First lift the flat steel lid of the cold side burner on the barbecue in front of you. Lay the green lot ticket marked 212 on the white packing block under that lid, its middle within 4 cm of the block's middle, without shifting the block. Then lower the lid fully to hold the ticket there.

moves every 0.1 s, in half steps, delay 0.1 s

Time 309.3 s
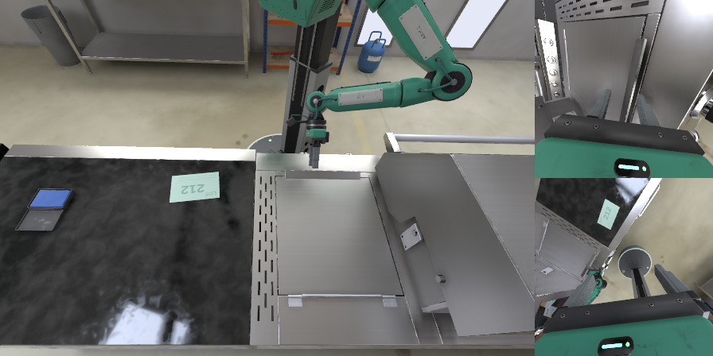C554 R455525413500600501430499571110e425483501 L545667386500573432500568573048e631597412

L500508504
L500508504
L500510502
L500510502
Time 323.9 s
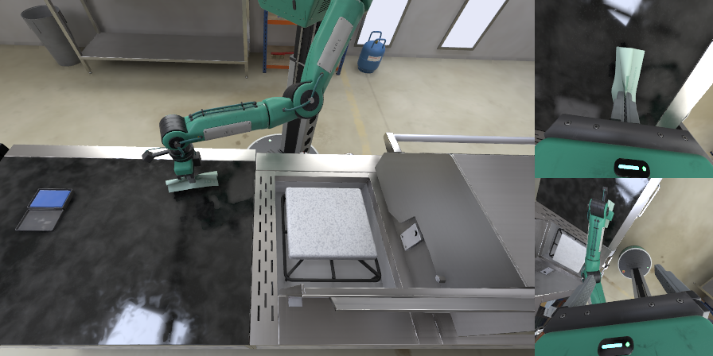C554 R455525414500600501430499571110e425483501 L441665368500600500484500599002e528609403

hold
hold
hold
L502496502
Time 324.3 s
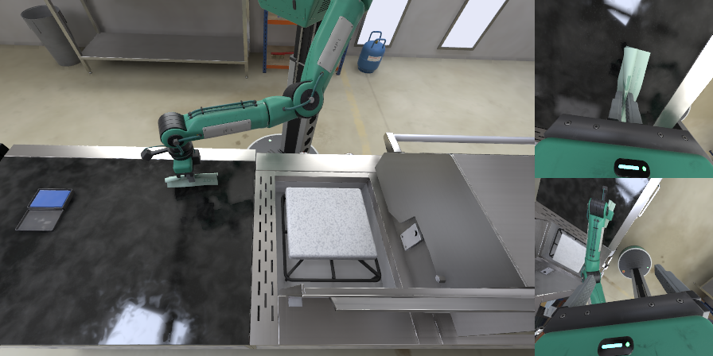C554 R455525413500600501430499571110e425483501 L441665369500600500484500599008e528609402

L512496501
L536498495
L563498487500502500500
L589496481500504500500
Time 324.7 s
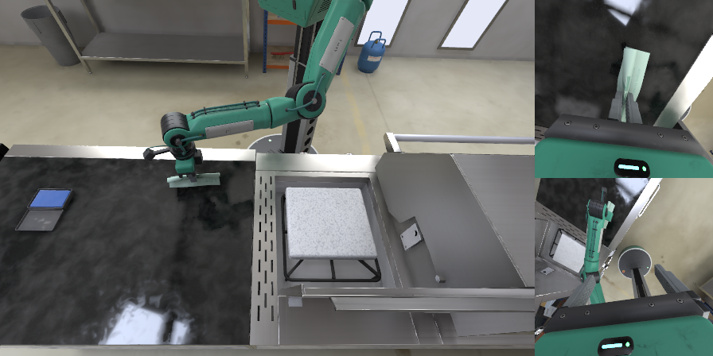C554 R455525414500600500430499571110e425483501 L446665368500600500485500599008e535611401

L603496478500504500500
L609496478500504500500
L607496478500504500500
L605496478500504500500
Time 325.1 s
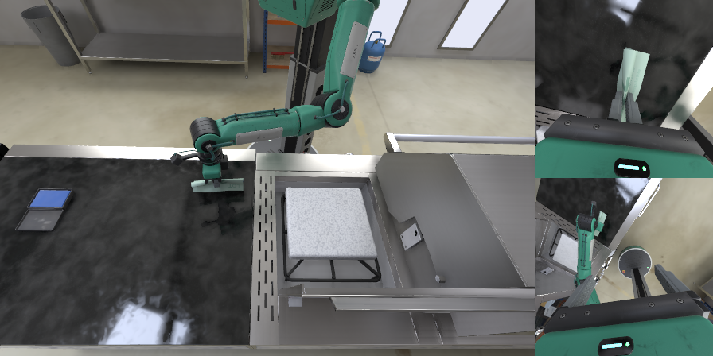C554 R456525413500600501430499571110e425483501 L468664362500600500488500599008e558614397

L603496478500504500500
L605496478500504498500
L605496478502504498500
L607496480502504500500
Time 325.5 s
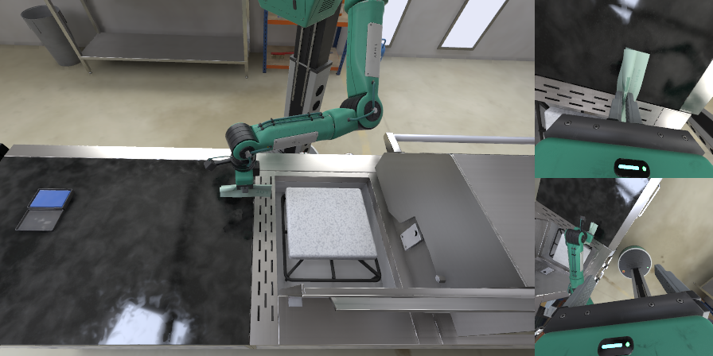C554 R455525414500600501430499571110e425483501 L488663358500600500491500600008e574613396

L607496480500504500500
L605496478500504500500
L603496478500504500500
L605496478500504498500
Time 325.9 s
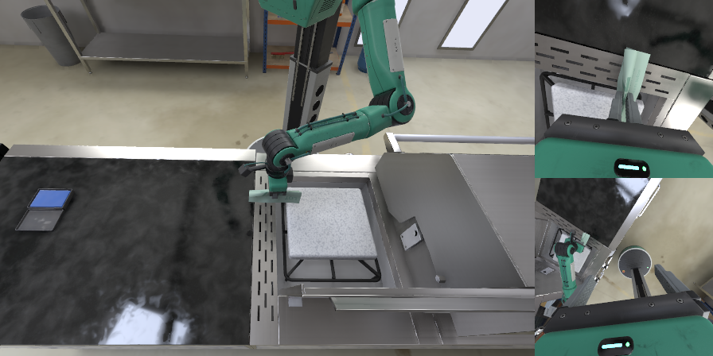C554 R456525413500600501430499571110e425483501 L514663352499600500494500600008e599606396

L607496478500504498500
L605494478500504500500
L605496478500504500500
L605500478500504500500
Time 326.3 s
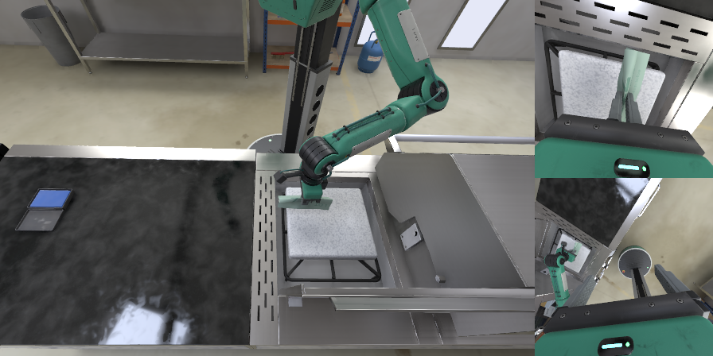C554 R455525413500600501430499571110e425483501 L535663347500600500497500600008e613599398

L589514483500504500500
L559540489
L528558496
L508554501
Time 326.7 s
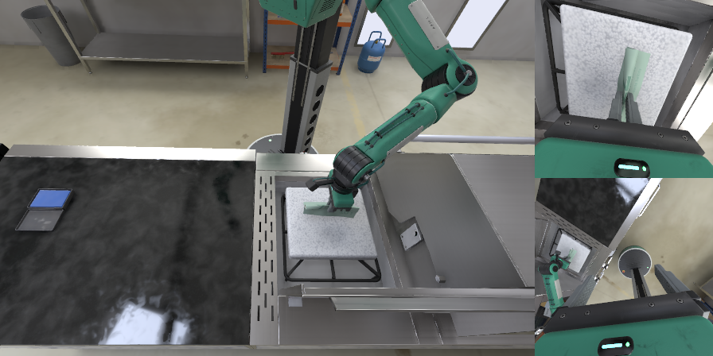C554 R456525414500600501430499571110e425483501 L553667343499600500500500600008e624591400

L500536502
L500516504
hold
hold
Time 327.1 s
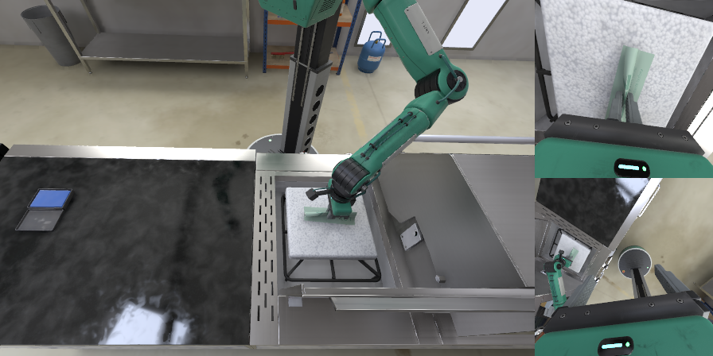C554 R455525413500600501430499571110e425483501 L554676343500600501499499600008e622595402

hold
L500496502498502500540
L500496502498502500540
L500492502500500500540
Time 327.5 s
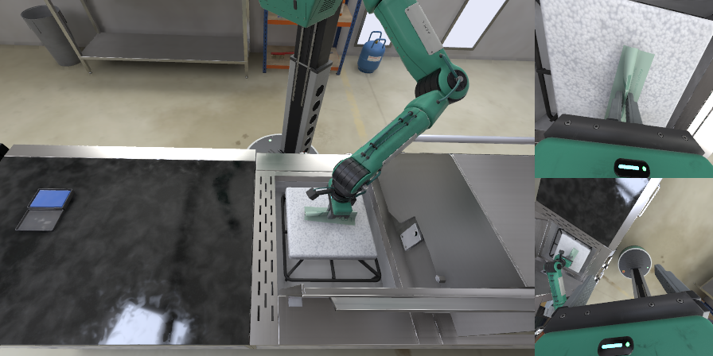C554 R456525414500600501430499571110e425483501 L555676343500600500500500600018e623595402

L500486502500500500533
L500468502
L500448504
L500428500
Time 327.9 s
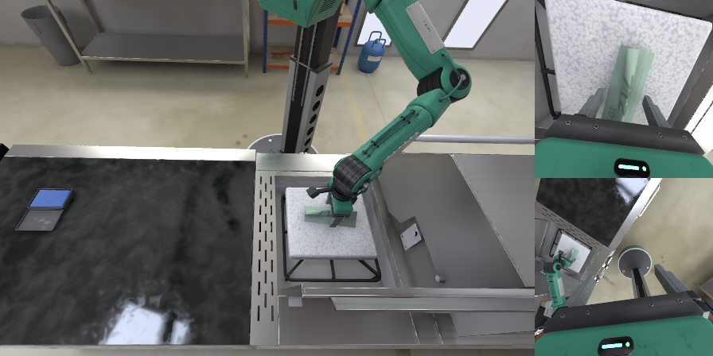C554 R455525413500600501430499571110e425483501 L555673342500600500500500600072e624593401

L498414494
L494404480496498500500
L493402464490498499500
L492402450486500499500
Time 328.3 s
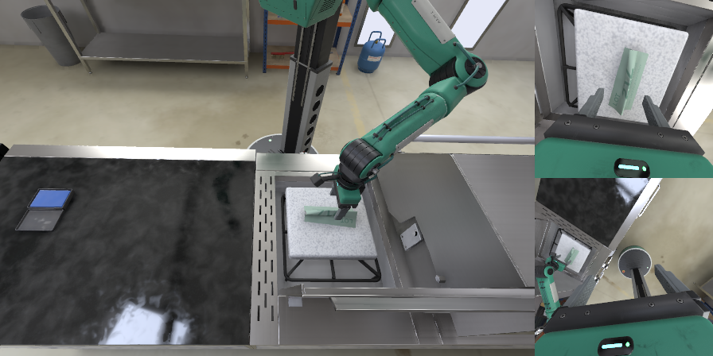C554 R456525414500600501430499571110e425483501 L554655340500600498500502600072e627584398

L490400443484500499500
L490404443484500501500
L490404445484500501500
L492402444484500499500
